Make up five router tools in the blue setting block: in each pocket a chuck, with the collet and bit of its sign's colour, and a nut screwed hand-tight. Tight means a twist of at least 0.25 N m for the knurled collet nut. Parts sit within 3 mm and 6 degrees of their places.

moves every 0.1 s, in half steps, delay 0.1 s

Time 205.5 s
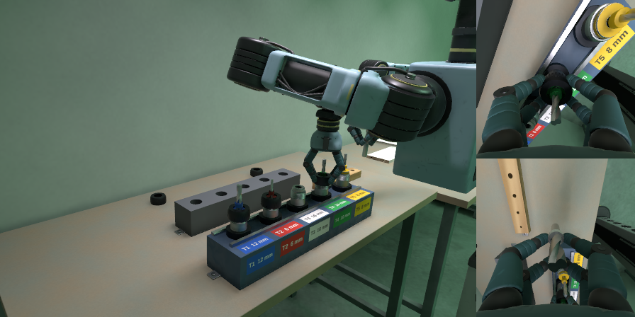C518 R602571522500600501565501424016t519484630i519517631m481505627r481494627e675520544 L561585481500600500589500455028t519522630i519478630m481479630r481523630e508509431

L503502497500652500500i502545470m502543470r502455470
R499498486 L503502497498652499500i502545470m502543470r502455470e497504497
L503502497498654499500i502545470m502543470r502455470
L503502497500654500500i502545470m502543470r502455470
L501502496500654500500i503545470m502543470r502455470
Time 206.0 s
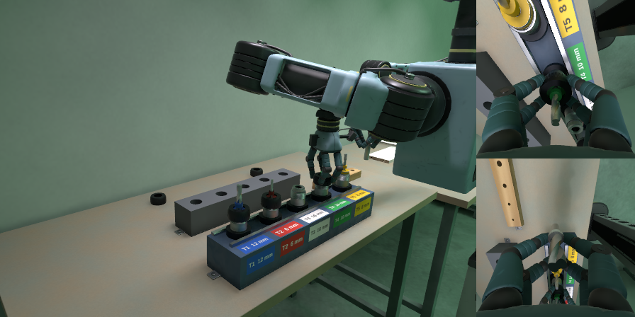C518 R601571517500600500565500424016t519484630i519517631m481505627r481494627e673519544 L561585482500600500510500401028t519522630i519478630m481479630r481523630e508510431

L501502496500636500500t498472488i503545470m503543470r503455470
L501502496500594500500i503545470m503543470r503455470
L501502496500552500500i503545470m503543470r503455470
Li503545470m503544470r503455470
Li503545470m503544470r503455470
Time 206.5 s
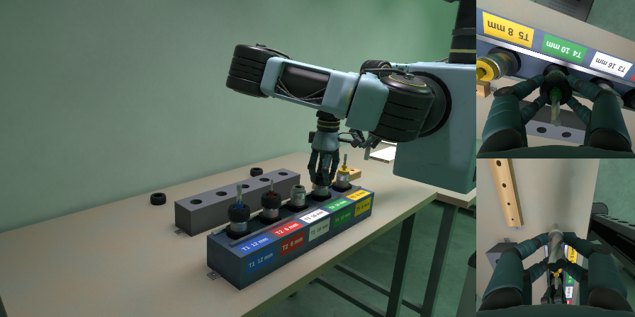C518 R602571517500600500565500424016t519484630i519517631m481505627r481494627e673519544 L561585482500600500445500417028t519523630i519478630m481479630r481523630e507512430

Li503545470m503544470r503455470
Li503545470m503544470r503455470
L500498497500500500500i503545470m503544470r503455470
Li503545470m503544470r503455470
Li503545470m503544470r503455470
Li503545470m503544470r503455470
L500500497t499479492i502535482m502534482r502465482
L501502496500498500500t500494499i501511497m501511497r501489497
L501502496500494500500t500501500i500499500m500499500r500501500
L501502496500488500500t500503500i500497500m500497500r500503500
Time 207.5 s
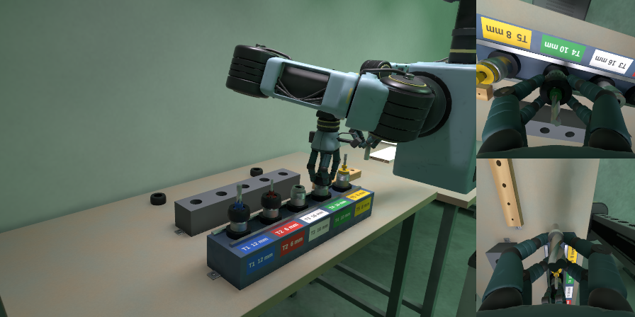C518 R602571517500600500566500424016t519484630i519517631m481505627r481494627e673519544 L561585482500600500443500418029t519523630i519477630m481478630r481524630e507512430

L501504496500476500500t500505500i500494500m500494500r500505500
L501502496500440500500t500508500i500492500m500492500r500507500
L500500497500400500500m500491500r500507500
L500498497500370500500t500504501m500495501r500504501e502494501
L500500497500356500500i500498501
